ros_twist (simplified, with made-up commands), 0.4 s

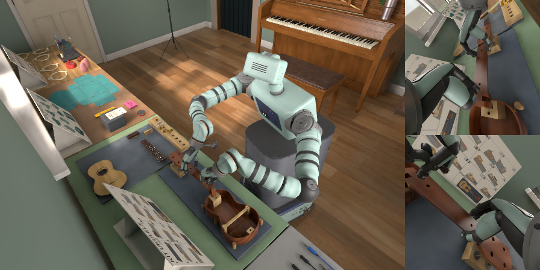R 639 81 108, 2 6 -100, 97 22 3, 31, tips 12 17 104, 20 61 105, 5 60 105. L 609 204 126, 0 0 -100, -75 66 0, 0, tips 18 -37 68, 15 -38 104, 5 -37 62. Base. Camera 885 831 1003, -29 -69 -66, -90 44 -7

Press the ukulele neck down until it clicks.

right_twist: {linear: {x: 0.000, y: -0.001, z: -0.018}, angular: {x: 0.00, y: 0.00, z: 0.00}}
right_gripper: {position: 0.016}
right_thumb: {thumb_x: 0.000, thumb_y: 0.000, thumb_z: 0.000}
right_index: {index_x: 0.000, index_y: 0.000, index_z: 0.000}
right_middle: {middle_x: 0.000, middle_y: 0.000, middle_z: 0.000}
left_twist: {linear: {x: 0.000, y: 0.001, z: -0.025}, angular: {x: 0.00, y: 0.00, z: 0.00}}
left_gripper: {position: 0.000}
left_thumb: {thumb_x: 0.000, thumb_y: 0.000, thumb_z: 0.000}
left_index: {index_x: 0.000, index_y: 0.000, index_z: 0.000}
left_middle: {middle_x: 0.000, middle_y: 0.000, middle_z: 0.000}
cmd_vel: {linear: {x: 0.000, y: 0.000}, angular: {z: 0.000}}
